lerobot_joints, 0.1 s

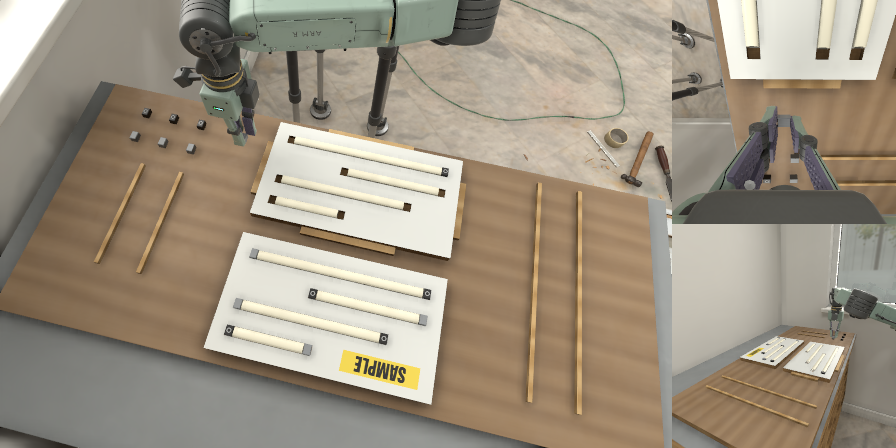R joints -60 107 77 126 69 89 18, 596 -41 89, 1 0 -100, 100 8 1, 16. Torso joints 590. Base. Camera 971 246 737, -36 -9 -93, -30 95 3
{"j1.pos": -60.2, "j2.pos": 107.4, "j3.pos": 77.3, "j4.pos": 125.7, "j5.pos": 69.0, "j6.pos": 89.4, "j7.pos": 17.8, "grip.pos": 14, "t1.pos": 590.0, "forward.pos": 0.0, "left.pos": 0.0, "turn_left.pos": 0.0}

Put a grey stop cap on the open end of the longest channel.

{"j1.pos": -69.4, "j2.pos": 105.9, "j3.pos": 74.5, "j4.pos": 130.4, "j5.pos": 68.1, "j6.pos": 91.0, "j7.pos": 21.8, "grip.pos": 0, "t1.pos": 590.0, "forward.pos": 0.0, "left.pos": 0.2, "turn_left.pos": 0.0}
